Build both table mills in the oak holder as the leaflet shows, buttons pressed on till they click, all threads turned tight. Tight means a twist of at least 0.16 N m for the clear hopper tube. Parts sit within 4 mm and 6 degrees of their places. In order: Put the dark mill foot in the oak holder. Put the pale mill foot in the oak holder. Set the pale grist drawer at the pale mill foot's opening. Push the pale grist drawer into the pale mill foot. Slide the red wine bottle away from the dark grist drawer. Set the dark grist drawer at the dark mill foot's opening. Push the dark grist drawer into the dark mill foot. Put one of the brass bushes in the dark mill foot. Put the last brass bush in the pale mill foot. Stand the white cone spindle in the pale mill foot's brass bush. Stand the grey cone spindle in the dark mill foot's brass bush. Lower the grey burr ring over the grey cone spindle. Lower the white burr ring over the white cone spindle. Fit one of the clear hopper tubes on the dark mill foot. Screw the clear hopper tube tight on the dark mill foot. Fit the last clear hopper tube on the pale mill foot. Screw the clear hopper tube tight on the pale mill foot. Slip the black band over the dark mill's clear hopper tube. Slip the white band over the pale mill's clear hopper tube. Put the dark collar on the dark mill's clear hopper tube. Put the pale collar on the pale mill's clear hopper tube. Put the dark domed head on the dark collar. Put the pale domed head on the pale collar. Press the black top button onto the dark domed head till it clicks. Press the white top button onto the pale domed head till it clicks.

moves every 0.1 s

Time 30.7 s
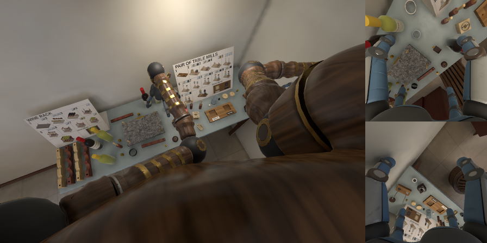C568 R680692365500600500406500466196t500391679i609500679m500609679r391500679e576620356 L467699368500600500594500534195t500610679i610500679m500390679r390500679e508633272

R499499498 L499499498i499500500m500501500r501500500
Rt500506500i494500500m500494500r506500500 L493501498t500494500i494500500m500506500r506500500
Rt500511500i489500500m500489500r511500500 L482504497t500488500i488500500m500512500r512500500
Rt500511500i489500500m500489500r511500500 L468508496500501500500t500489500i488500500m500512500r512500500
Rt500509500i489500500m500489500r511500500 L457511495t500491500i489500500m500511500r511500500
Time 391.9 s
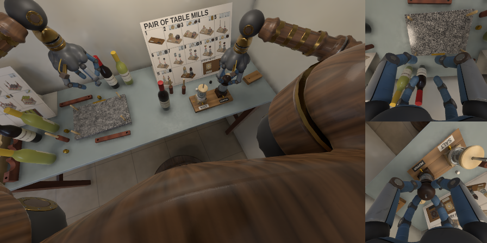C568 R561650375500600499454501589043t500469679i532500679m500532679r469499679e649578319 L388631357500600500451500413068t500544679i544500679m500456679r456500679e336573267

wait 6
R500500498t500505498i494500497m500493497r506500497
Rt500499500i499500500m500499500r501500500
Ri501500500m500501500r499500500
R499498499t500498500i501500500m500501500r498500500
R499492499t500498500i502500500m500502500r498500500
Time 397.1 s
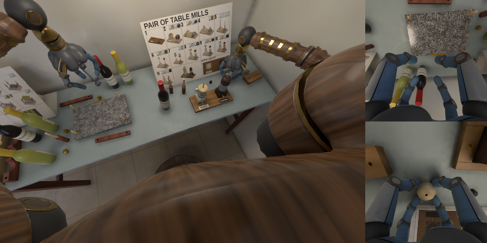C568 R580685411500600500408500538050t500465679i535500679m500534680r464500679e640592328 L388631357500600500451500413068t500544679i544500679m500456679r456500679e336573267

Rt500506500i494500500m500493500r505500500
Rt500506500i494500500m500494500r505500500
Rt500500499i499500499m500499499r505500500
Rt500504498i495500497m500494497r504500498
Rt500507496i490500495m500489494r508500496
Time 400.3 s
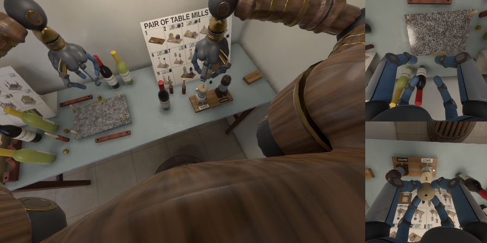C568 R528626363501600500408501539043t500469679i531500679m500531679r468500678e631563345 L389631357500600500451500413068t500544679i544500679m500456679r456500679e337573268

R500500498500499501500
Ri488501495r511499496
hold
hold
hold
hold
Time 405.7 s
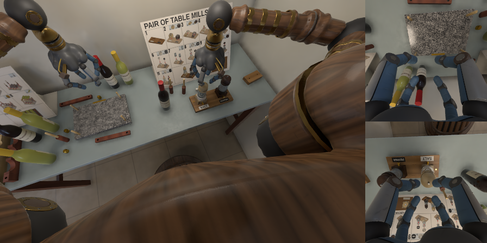C568 R529639370500600500412500548047t500467679i534500679m500534680r465500679e630571345 L388631357500600500451500413068t500544679i544500679m500456679r456500679e336573268

R510514545500513500500t500502499i496500498m500496498r504500498e493506505
R513522543500512500500t500505498i492500497m500491497r509500497e495509503
R516529538500511500500t500502500i497500500m500497500r505500500e496515501
R519534534501511500500t500503499i497500499m500496499r503500499e497518499
R522539528502511499500t500504498i494500497m500494497r505500497e501520495
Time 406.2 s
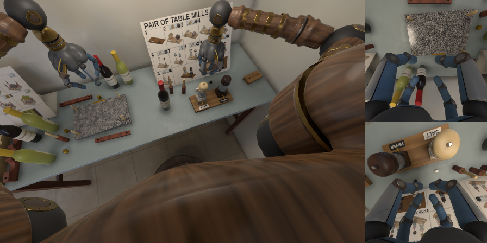C568 R537653392500600497425502567030t500475678i524500678m500524678r475500678e629577345 L389631357500600500451500413068t500544679i544500679m500456679r456500679e336573267

R525541522502511499500t500499500i501500500m500501500r499500500e503522492
R524541513502511500500t500502500i498500500m500497500r503500500e505523489
R522539506502510500500t500504499i495500498m500495498r506500498e505522488
R514531501502507500500t500506497i491500496m500491496r510500496e502519491
R505522499502504500500t500498502i503500502m500504502r497500502e499513496
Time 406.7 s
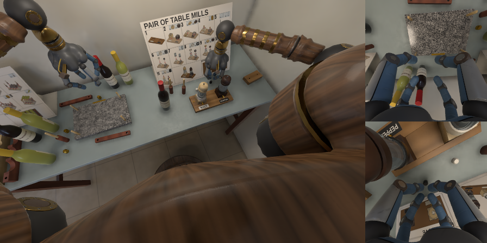C568 R548674400500600499439501579018t500480676i518500675m500517675r482500675e631589339 L388631357500600500451500413068t500544679i544500679m500456679r456500679e336573267

R501511498t500497501i504500502m500503502r496500502
Rt500495503i507500504m500507504r493500504
R499499499t500498501
hold
hold
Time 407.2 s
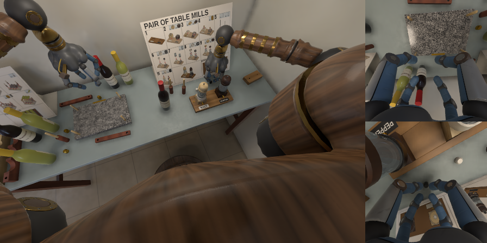C568 R548677400500600500440500580029t500476679i524500679m500524679r476500679e632590338 L388631357500600500451500413068t500544679i544500679m500456679r456500679e336573267

Rm500501500
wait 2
R500509499
R500518499500499500500
R500520499
R500515499
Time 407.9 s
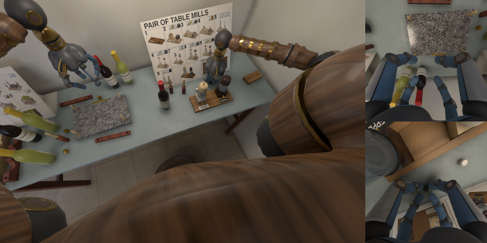C568 R548682400500600500439500579029t500476679i524500679m500524679r476500679e630594338 L388631357500600500451500413068t500544679i544500679m500456679r456500679e336573267

R500508498
hold
R500499499
hold
hold
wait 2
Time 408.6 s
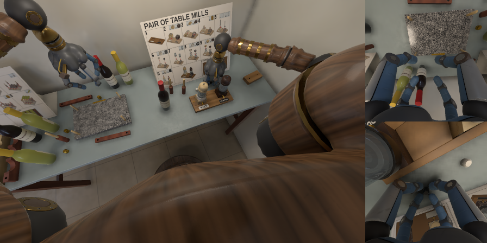C568 R548686400500600500439500579029t500476679i524500679m500524679r476500679e630595338 L388631357500600500451500413068t500544679i544500679m500456679r456500679e336573267

Rt500505500i495500500m500495500r505500500
hold
Rt500505500m500495500r505500500
Rt500505500i495500500m500495500r505500500
Rt500505500i495500500m500495500r505500500
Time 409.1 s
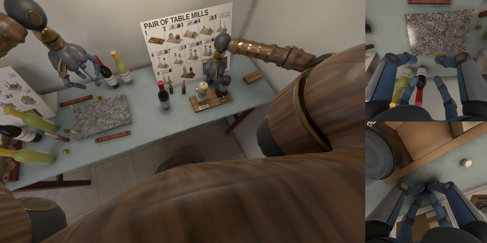C568 R548686400500600500439500579017t500482679i518500679m500518679r482500679e630595338 L388631357500600500451500413068t500544679i544500679m500456679r456500679e336573267

Rt500505500i495500500m500495500r505500500
Rt500502499i497500498m500496498r504500498
Rt500506496i490500494m500490494r510500494
Rt500511493i484500490m500483490r516500490
Rt500513492i482500489m500482489r518501489
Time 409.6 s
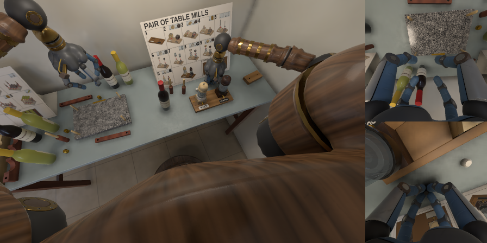C568 R548686400500600500439500579013t500484679i516500679m500516679r484499679e630595338 L388631357500600500451500413068t500544679i544500679m500456679r456500679e336573267

Rt500512493r517501490
Ri483500490
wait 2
R500490499
R501479499
R503467499e504481504
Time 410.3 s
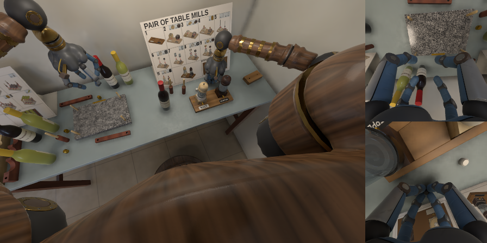C568 R548682400500600500439500579012t500485678i516500678m500516679r484500679e631593338 L388631357500600500451500413068t500544679i544500679m500456679r456500679e336573267

R505457499499499500500e505475505
R507452500e506474503
R509451498499499500500e507475500
R511453494e509474497
R511457489
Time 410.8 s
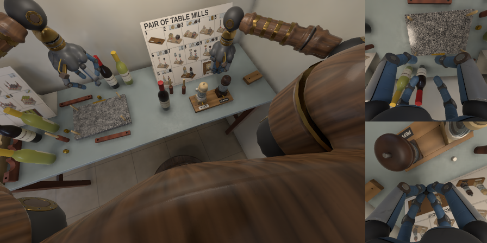C568 R553657399500600500438500579012t500485678i516500678m500516679r484500678e637579336 L388631357500600500451500413068t500544679i544500679m500456679r456500679e336573267

R511462480
R511466472
R511470465
R511472460500501500500e517485478
R510475462e514485480
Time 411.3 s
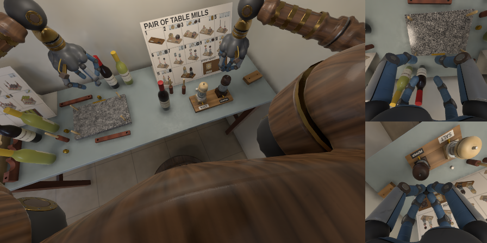C568 R559639384500600500439500579012t500485678i516500678m500516679r484500678e646570326 L388631357500600500451500413068t500544679i544500679m500456679r456500679e336573267

R507479469499501500500e510489485
R504489480
R502498491499501500500
R500501497
hold
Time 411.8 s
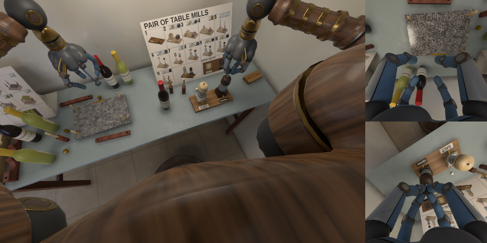C568 R561634375500600500440500580012t500485678i516500678m500516679r484500678e650567320 L388631358500600500451500413068t500544679i544500679m500456679r456500679e336573268

hold
R500499498
hold
hold
hold
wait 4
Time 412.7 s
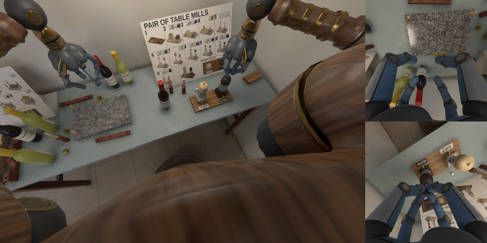C568 R561634375500600500440500580012t500485678i516500678m500516679r484500678e650567320 L388631357500600500451500413068t500544679i544500679m500456679r456500679e336573268

R499506499
R499512499
R499513499
R500511498
R500508498
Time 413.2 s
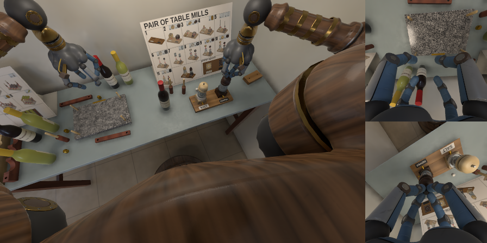C568 R561639375500600499440500580012t500485678i516500678m500516679r484500678e650571320 L388631357500600500451500413068t500544679i544500679m500456679r456500679e336573267

R500506499
R499503499
hold
hold
R500499498
hold
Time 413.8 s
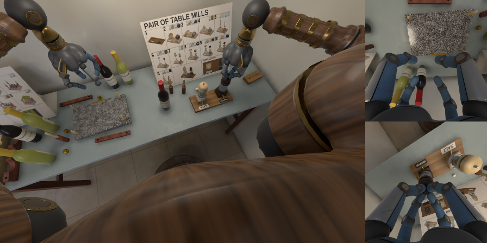C568 R561641375500600500440500580012t500485678i516500678m500516679r484500678e650572320 L388631357500600500451500413068t500544679i544500679m500456679r456500679e336573268

hold
hold
R500501499t500517490i476500485m501475484r525500484
R500503499t500520487i471500481m501470479r529500480
R500505499i471500480r529500479
R499505499t500520487
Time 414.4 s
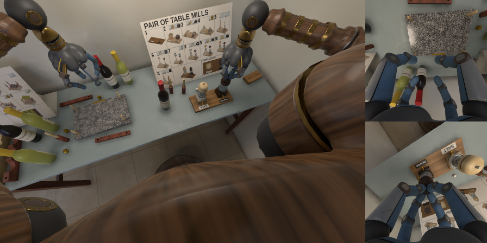C568 R561642375500600500440500580011t500485678i516500678m500516678r485499678e650573319 L388631357500600500451500413068t500544679i544500679m500456679r456500679e336573268

R499505499r529501480
R500506499
hold
hold
hold
hold
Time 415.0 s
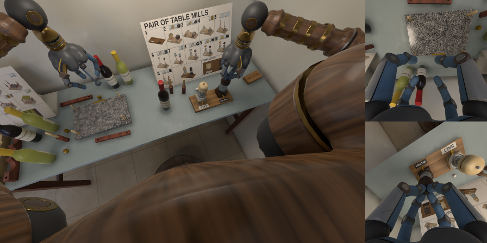C567 R561643375500600500440500580011t500485678i516500678m500516678r485500678e650574320 L388631358500600500451500413068t500544679i544500679m500456679r456500679e336573268

hold
R500503499t500510494i484500491m500484491r516500491
R500501499t500501500i499500500m500499500r501500500
R500501499t500499500i501500500m500501500r499500500e500496502
R501500498t500499500i501500500m500501500r499500500e499497502
Rt500498499i502500499m500502499r499500499
R500499498t500498499i502500499m500502499r498500499
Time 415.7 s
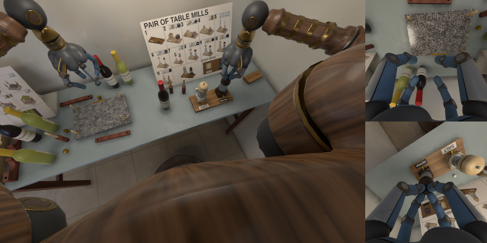C568 R561643375500600500440500580016t500483678i518500678m500518679r483500679e650572320 L388630358500600500451500413068t500544679i544500679m500456679r456500679e336573268

R500493499t500493500i506500500m500506500r493500500
R499485499i506500501
R499482499i504500501
R499484499500502500500
R497491500500506500500
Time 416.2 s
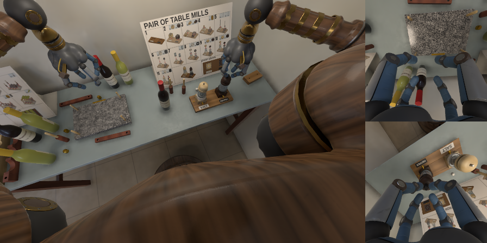C568 R561636375500600500441500581029t500476678i524500678m500524679r476500678e650569320 L388630357500600500451500413068t500544679i544500679m500456679r456500679e336573268

R493499501499510500500
R487503505498513499500
R482505508498516499500e484499525
R478507510499517499500e481502527
R476510511499517499500e480507527
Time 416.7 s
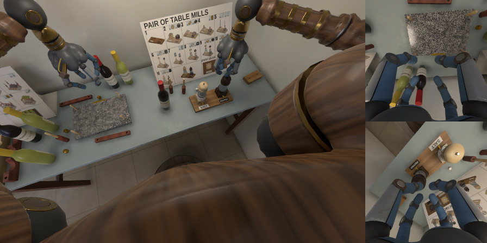C568 R553638379501600497464503593029t500476678i524500679m500524679r476500679e644570329 L388631357500600500451500413068t500544679i544500679m500456679r456500679e336573268

R475513512499517499500
R475515512499517499500
R475516512499517499500
R475518512499517499500
R475519511500517498500
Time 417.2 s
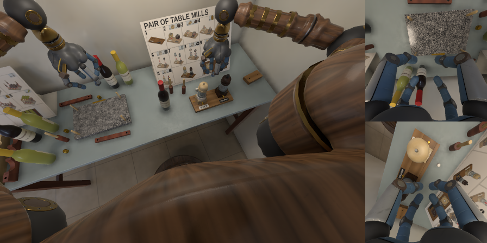C568 R540647386502600493496507600029t500476678i524500679m500524679r476500679e631576343 L388630357500600500451500413068t500544679i544500679m500456679r456500679e336573267

R476521508500517498500
R477523503500517499500e479515515
R478525499500517499500e481516512
R481528492500517498500e484520508
R484531487501517498500e486524504
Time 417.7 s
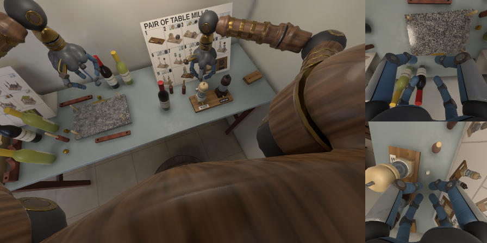C568 R527661387503599491529508595029t500476678i524500679m500524679r476500679e620585350 L389631357500600500451500413068t500544679i544500679m500456679r456500679e337573267

R488531486501516499500e490524500
R492528488501514499500e493522498
R497523493500508499500e494515499
R499517498500503500500
R500509500
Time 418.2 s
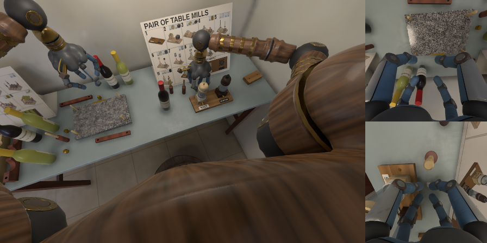C568 R524676383504599490548507587029t500476678i524500679m500524679r476500679e617595350 L389631357500600500451500413068t500544679i544500679m500456679r456500679e336573267

R500502499
hold
hold
hold
hold
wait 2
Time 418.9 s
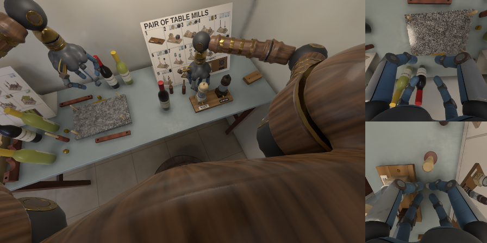C568 R523677383503599490548507587029t500476678i524500679m500524679r476500679e617595349 L389631357500600500451500413068t500544679i544500679m500456679r456500679e337573267

R501509501
R501519502501501500500
R500521502
R500517501
R500509500
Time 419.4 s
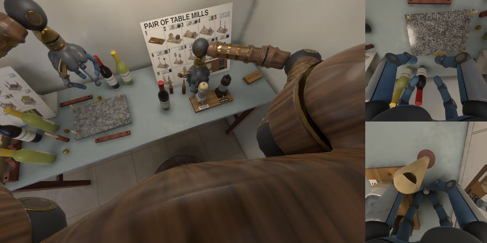C568 R524685384503600491549506587029t500476678i524500679m500524679r476500679e616600348 L389631357500600500451500413068t500544679i544500679m500456679r456500679e336573267

hold
hold
hold
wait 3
Rt500504500i496500500m500496500r504500500
hold
